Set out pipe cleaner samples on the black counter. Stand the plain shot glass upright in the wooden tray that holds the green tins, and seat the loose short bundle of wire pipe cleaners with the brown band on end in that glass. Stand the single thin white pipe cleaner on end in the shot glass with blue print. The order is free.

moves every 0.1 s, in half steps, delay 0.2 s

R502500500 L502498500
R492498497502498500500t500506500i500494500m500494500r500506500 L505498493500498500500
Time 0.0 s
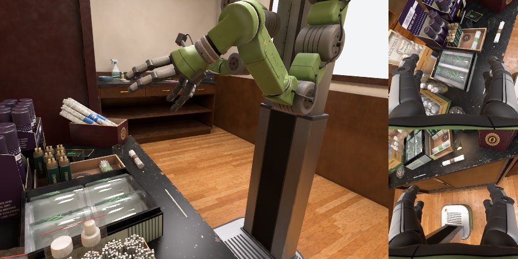C518 R486548528465572441455542578126t518426647i518574647m482574647r482426647e551504502 L477522388425564517554543572126t518574647i518426647m482426647r482574647e576524415

R477498493504494501500t500512500i500489500m500489500r500511500 L507498479500496500500
R458500484506490501500t500511500i500489500m500489500r500511500 L512498461500492500500
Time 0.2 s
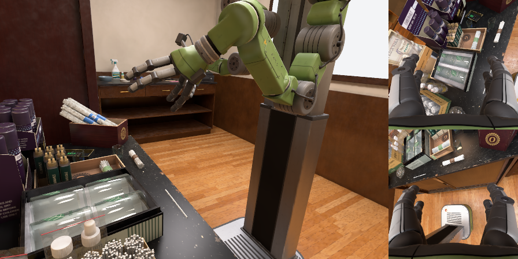C518 R485548528465572441454542578126t518426647i518573647m482573647r482427647e551504502 L477522388425564517554543573126t518574647i518426647m482426647r482574647e576524415

R439500473510486501500t500509499i500490499m500490499r500511499 L517498442500488500500
R425498463512482502500t500506500i500489500m500489500r500511500 L521500426500484500500
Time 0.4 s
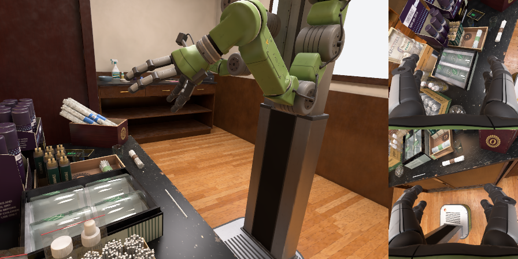C518 R482548527467574441452541578114t518435647i518565647m482565647r482435647e551505504 L478522385425564516552543574126t518574647i518426647m482426647r482574647e576524415

R414498453514480502500t500505500i500489500m500489500r500511500 L524500417500480500500
R413498445516480500500t500506500i500488500m500488500r500512500 L529500411500480500500
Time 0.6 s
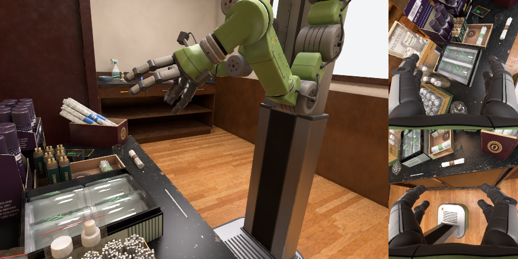C518 R475548523470576442447537576103t518440647i518559647m482559647r482441647e550506507 L480522377424564512549543576126t518574647i518426647m482426647r482574647e576523413

R418498441516480502500t500507500i500489500m500489500r500511500 L531498412498480500500
R420498436514478502500t500508500i500489500m500489500r500511500e440512522 L535498412498480500500e500496488
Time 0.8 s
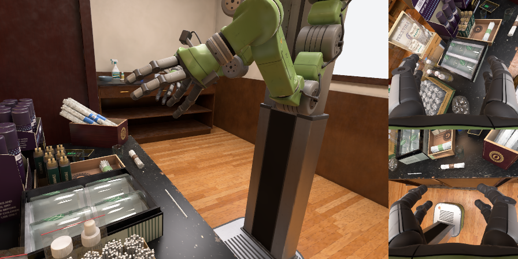C518 R467549519474578443443534574096t518442647i518554647m482554647r482446647e547508511 L482522370424564508544543579126t518574647i518426647m482426647r482574647e576523411

R423498432514478502500t500508500i500488500m500488500r500512500 L537498412498480500500e503494476
R426498428514478502500t500508500i500495500m500495500r500505500 L536498418500480500500e502496476
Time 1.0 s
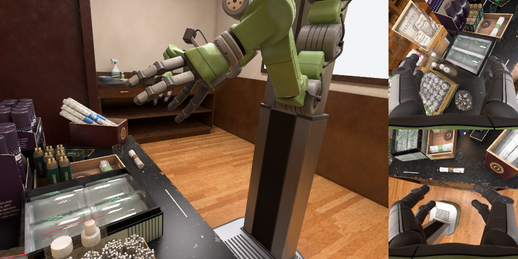C518 R456549511479582447435529570082t518448647i518546647m482546647r482455647e541509515 L485522358423564501537543583126t518574647i518426647m482426647r482574647e576522408

R430498427514480502500t500509500i500495500m500495500r500505500 L533498428500482500500e501496478
R432498425516480502500t500509500i500497500m500497500r500503500 L528498444500486500500e502496484
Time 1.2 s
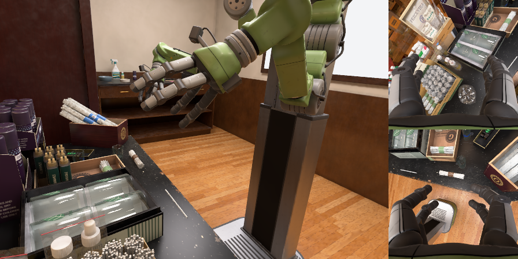C518 R447549504484585450429525566070t518453647i518539647m482539647r482461647e533510517 L489522348423564495531543585126t518574647i518426647m482426647r482574647e576521405

R432496423516478502500t500500499i500498500m500498500r500502500 L522498461498490500500e502496488
R436496426514478502500t500510498i500482496m500482496r500518496e453488487 L513498478498494500500e501500492
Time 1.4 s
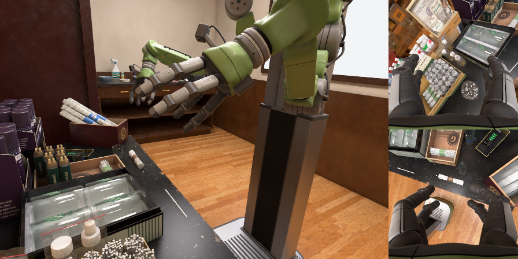C518 R440549495487588453424522562063t518458647i518538647m482538647r482463647e525509516 L493522340424564491525543587126t518574647i518426647m482426647r482574647e577521402

R439498432512482502500t500503500i500499500m500499500r500501500
R451498446510486501500t500509499i500490498m500490498r500509498 L504498501
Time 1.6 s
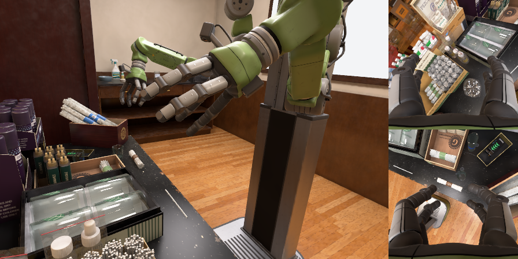C518 R432549487491590458419518556060t518460646i518536647m482536647r482465647e516508514 L495522336424564488523543587126t518574647i518426647m482426647r482574647e577520401

R465496463506490503500t500499501i500508501m500508501r500492501
R483498479r500494501
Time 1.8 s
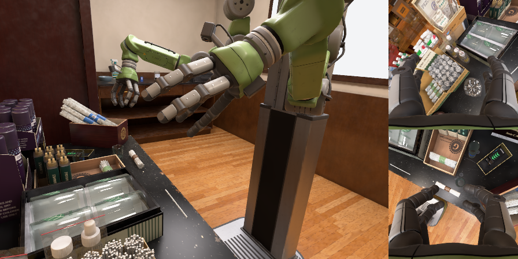C518 R426549480493592461415515551048t518465646i518529646m482529646r482471646e508505511 L495522336424564488522543587126t518574647i518426647m482426647r482574647e577521400

R495498493i500507501m500507501
R502498500502500500500
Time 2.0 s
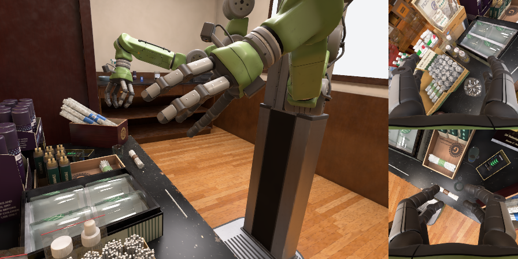C518 R423549476494593463414514549048t518467646i518530646m482530646r482470646e503503509 L495522336424564488522543587126t518574647i518426647m482426647r482574647e577521401

hold
hold
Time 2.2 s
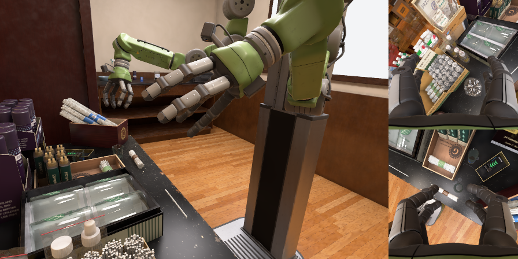C518 R422549476494593463414514549054t518465647i518534646m482534646r482466647e502503509 L495522336424564488522543587126t518574647i518426647m482426647r482574647e577521401

hold
R502500500 L500500500
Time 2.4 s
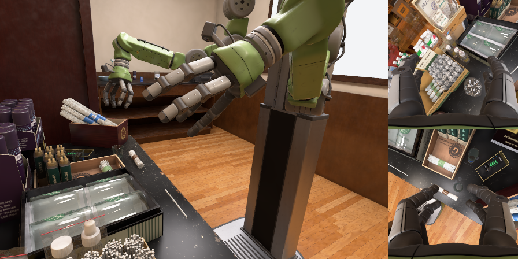C518 R422549476494593464414514549054t518465647i518535646m482535646r482465647e502503508 L495522336424564488522543587126t518574647i518426647m482426647r482574647e577521401

R502508500 L502506500
R502520502e500520500 L502518502e500520500
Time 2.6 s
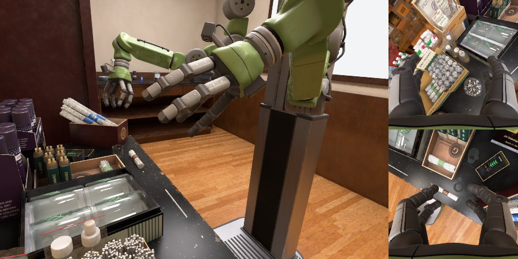C518 R422549476494593464414514549054t518465647i518535646m482535646r482465647e502503508 L495522336424564488522543587126t518574647i518426647m482426647r482574647e577521401

R502530502e498538500 L502532502e498536500
R502542500e498548500 L502542500e498548498
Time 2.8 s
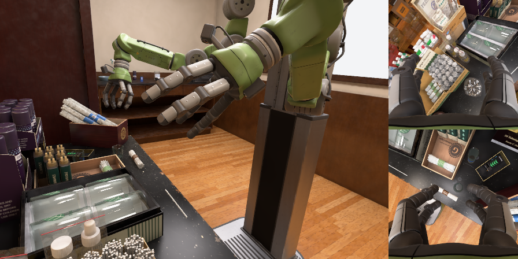C518 R422550476494593464414514549054t518465647i518535646m482535646r482465647e502503508 L495523336424564488522543587126t518574647i518426647m482426647r482574647e577521401

R502550500e498550500 L502550500e500550500
R502560500e500552500 L502560500e501552504
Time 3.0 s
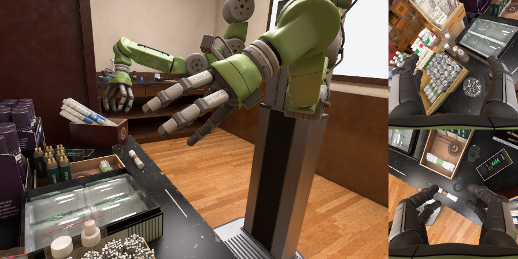C518 R422555476494593463414513549054t518465647i518535646m482535646r482465647e502507508 L495528336424564488522543587126t518574647i518426647m482426647r482574647e577525401

R502554502e500548500 L502554502e502548502
R502544502e500544500 L502544502e500546500
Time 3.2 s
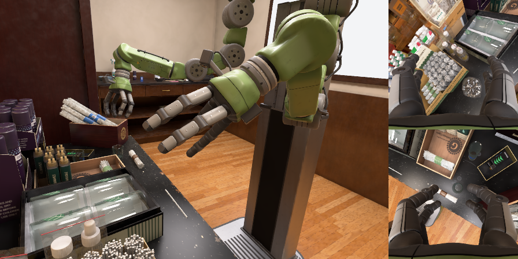C518 R422561476494593464414514549054t518465647i518535646m482535646r482465647e502513508 L495534336424564488522543587126t518574647i518426647m482426647r482574647e577530401

R502540502e498544500 L502542502e498544498
R502540500e498544500 L502540500e498544498
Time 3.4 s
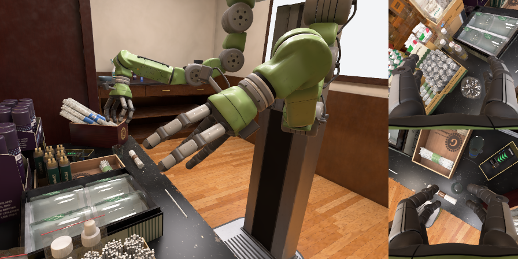C518 R422567476494593464414514549054t518465647i518535646m482535646r482465647e502518508 L495540336424564488522543587126t518574647i518426647m482426647r482574647e578536401

R502542500e498544500 L502542500e498544498
R502544500e500544500 L502544500e500544500
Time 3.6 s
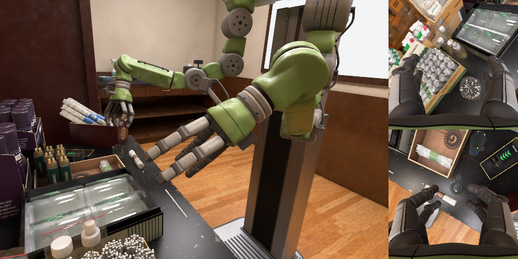C518 R422572476494593463414514549054t518465647i518535646m482535646r482465647e502523508 L495545336424564488522543587126t518574647i518426647m482426647r482574647e578541401

R502542500e500542500 L502542500e500544500
R502538500e498542500 L502538500e498542498
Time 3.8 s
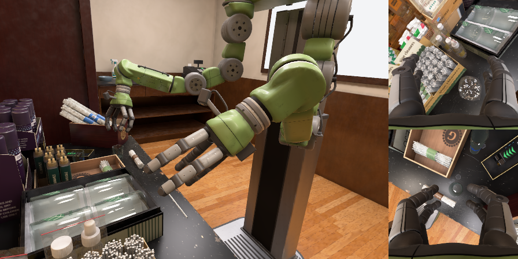C518 R422577476494593463414514549054t518465647i518535646m482535646r482465647e502528508 L495550336424564488522543587126t518574647i518426647m482426647r482574647e578546401

R502532500e498540500 L502532502e497542495
R502520502e498530500 L502520502e497532495
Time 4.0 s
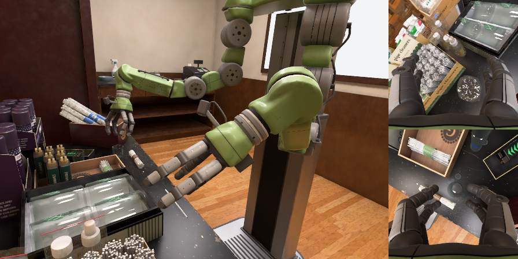C518 R422581476494593463414514549054t518465647i518535646m482535646r482465647e502533508 L495554336424564488522543587126t518574647i518426647m482426647r482574647e578550401

R502508502
L502500500
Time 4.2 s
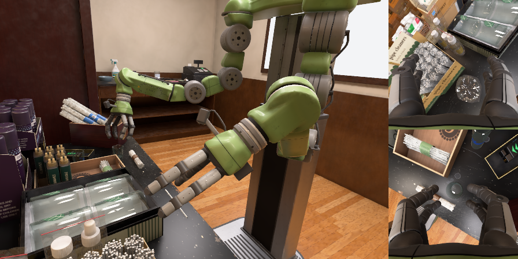C518 R422585476494593463414513549054t518465647i518535646m482535646r482465647e502537508 L495558336424564488522543587126t518574647i518426647m482426647r482574647e577555401

hold
hold
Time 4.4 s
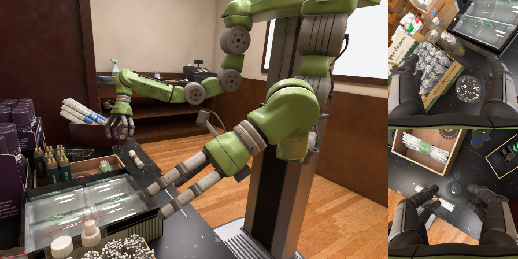C518 R422585476494593463414514549054t518465647i518535646m482535646r482465647e502539508 L495558336424564488522543587126t518574647i518426647m482426647r482574647e577557400

R502500500
R502502498
R501516494
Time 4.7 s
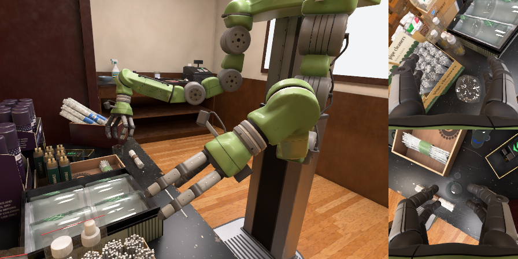C518 R422585476494593463414514549054t518465647i518535646m482535646r482465647e502539508 L495558336424564488522543587126t518574647i518426647m482426647r482574647e577557400

R497530490498500500500
R497544490
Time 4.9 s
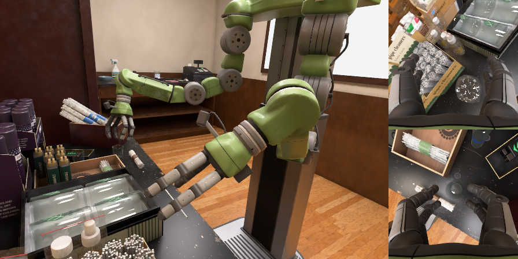C518 R422585476494593463414514549054t518465647i518535646m482535646r482465647e502539508 L495558336424564488522543587126t518574647i518426647m482426647r482574647e577557401

R499550494
R502546498500500502500
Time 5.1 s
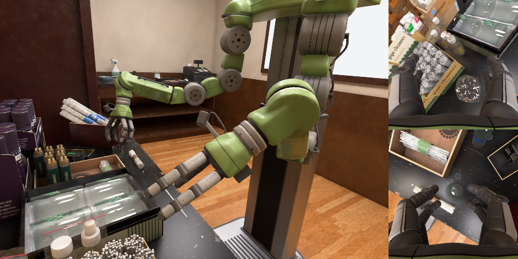C518 R422589474494593463414514549054t518465647i518535646m482535646r482465647e502540508 L495558336424564488522543587126t518574647i518426647m482426647r482574647e577557401

R502532500
R502516500
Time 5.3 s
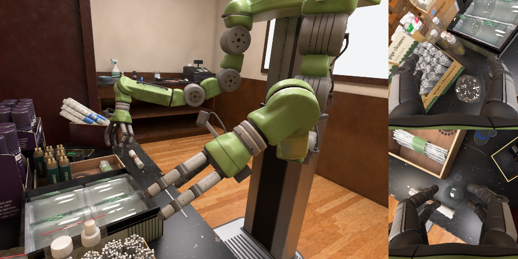C518 R422594474495593463414514549054t518465647i518535646m482535646r482465647e501541508 L495558336424564488522543587126t518574647i518426647m482426647r482574647e577557401

R502504500
hold
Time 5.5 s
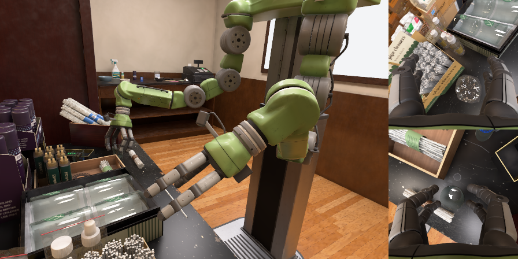C518 R422598474494593463414514548054t518465647i518535646m482535646r482465647e502543508 L495558336424564488522543587126t518574647i518426647m482426647r482574647e577557401

hold
hold
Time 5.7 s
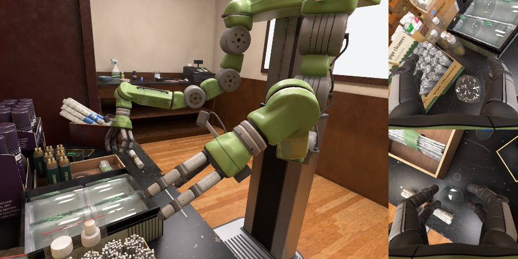C518 R422599473494593463414514549054t518465647i518535646m482535646r482465647e502543508 L495558336424564488522543587126t518574647i518426647m482426647r482574647e577557401

hold
R502498502
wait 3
R502498500t500506500i500495500m500495500r500506500
Rt500511500i500489500m500489500r500511500
Rt500512500i500488500m500488500r500512500
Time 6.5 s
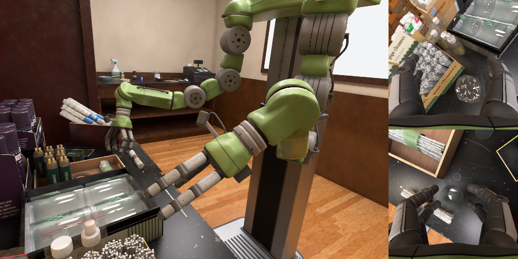C518 R422599474494593463414514549054t518465647i518535646m482535646r482465647e502543508 L495558336424564488522543587126t518574647i518426647m482426647r482574647e577557401

Rt500512500i500488500m500488500r500513500
Ri500492500m500492500r500508500
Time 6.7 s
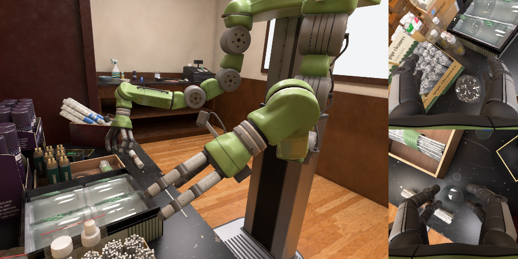C518 R422599474494593463414514549045t518470647i518531646m482531646r482470647e502543508 L495558336424564488522543587126t518574647i518426647m482426647r482574647e577557401

Rt500502499i500497499m500496499r500504499
Rt500506497i500492496m500490496r500507496
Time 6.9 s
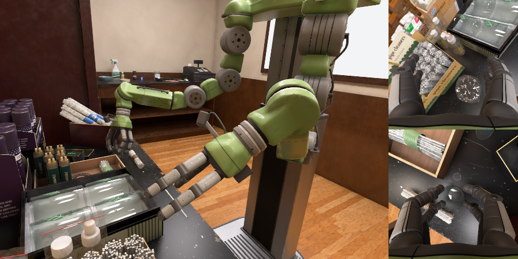C518 R422599473494593463414514549031t518477647i518523647m482524647r482477647e502543508 L495558336424564488522543587126t518574647i518426647m482426647r482574647e577557401

Rt500509496i500488495m500486495r500511495
Rm500487495r500510496
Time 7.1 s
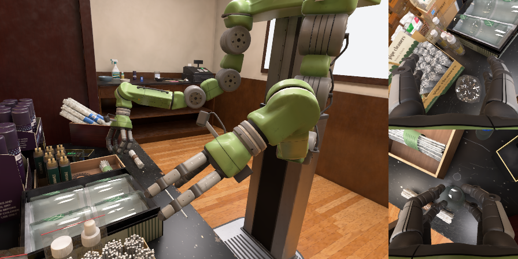C518 R422599474494593463414514549029t519478647i518522647m482523647r482480647e502543508 L495558336424564488522543587126t518574647i518426647m482426647r482574647e577557401

Ri500490497m500488496
hold
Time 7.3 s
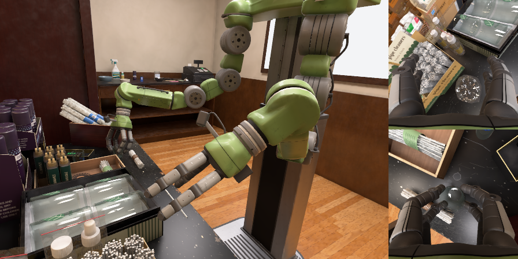C518 R422599474494593463414514549027t519478646i518521645m482522646r482481646e502543508 L495558336424564488522543587126t518574647i518426647m482426647r482574647e577557401

Ri500491497
hold
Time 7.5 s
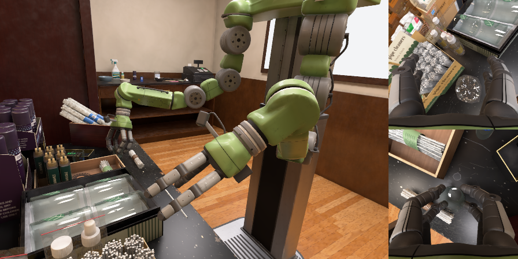C518 R422599473494593463414514549026t519479646i518520645m482522646r482481645e502543508 L495558336424564488522543587126t518574647i518426647m482426647r482574647e577557401

R502490502
R502474502
R502454498
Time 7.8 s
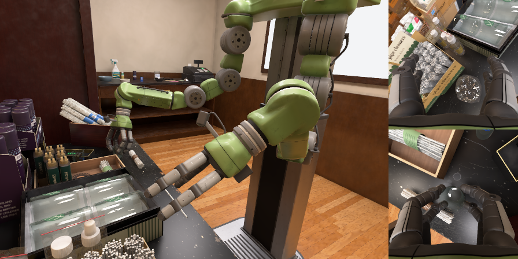C518 R422599474494593463414514549026t519479646i518520645m482522646r482481645e502543508 L495558336424564488522543587126t518574647i518426647m482426647r482574647e577557401

R501434492
R496424475
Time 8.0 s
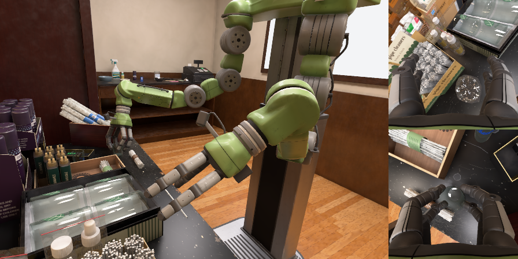C518 R422595474494593463414514549025t519479646i518520645m482521646r482481645e502542508 L495558336424564488522543587126t518574647i518426647m482426647r482574647e577557401

R491426454
R484442431
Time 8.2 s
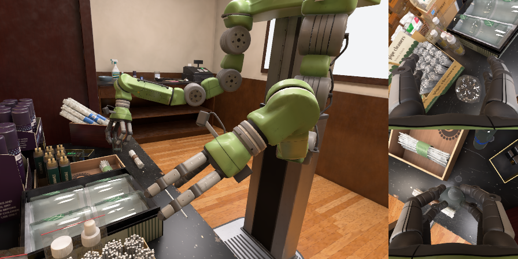C518 R422588472493593463414513549025t519479646i518520645m482521646r482481645e502540508 L495558336424564488522543587126t518574647i518426647m482426647r482574647e577557401

R480466414
R479482406
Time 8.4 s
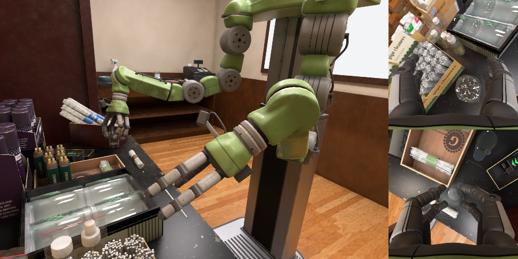C518 R420580466493593463414513549025t519479646i518520645m482521646r482481645e500536505 L495558336424564488522543587126t518574647i518426647m482426647r482574647e577557401

R480492404
R480500404
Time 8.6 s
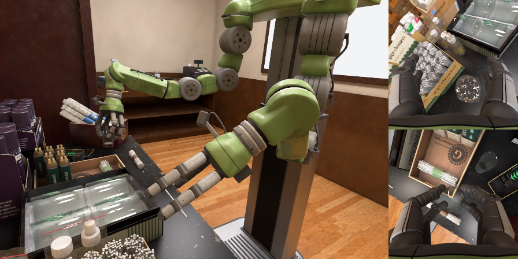C518 R418578456494593463414514549025t519479646i518520645m482521646r482481645e496533501 L495558336424564488522543587126t518574647i518426647m482426647r482574647e577557401

R481512406e465482450 Le498498498
R484530419
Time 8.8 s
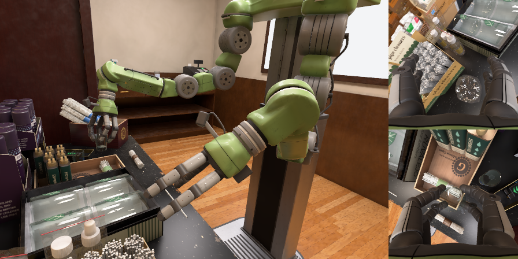C518 R415577445494593463414514549025t519479646i518520645m482521646r482481645e492530496 L495558336424564488522543587126t518574647i518426647m482426647r482574647e577557401

R489550440
R493554463
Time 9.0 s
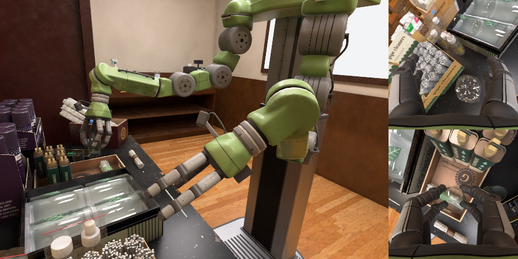C518 R413579435494593463414514548025t519479646i518520645m482521646r482481645e488527490 L495558336424564488522543587126t518574647i518426647m482426647r482574647e577557401

R498546484
R500528498
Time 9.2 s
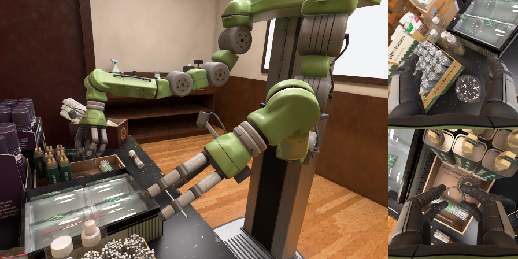C518 R412585429495593463414514548025t519479646i518520645m482521646r482481645e486526486 L495558335424564488522543587126t518574647i518426647m482426647r482574647e577557401

R502512502
hold
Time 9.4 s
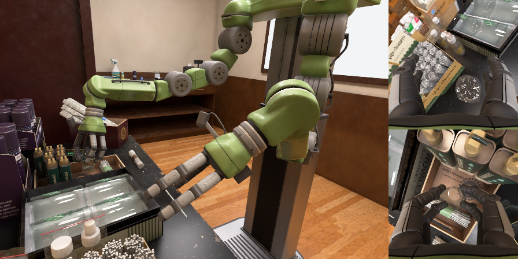C518 R411589427494593463414514548025t519479646i518520645m482521646r482481645e485526485 L495558335424564488522543587126t518574647i518426647m482426647r482574647e577557401

hold
hold
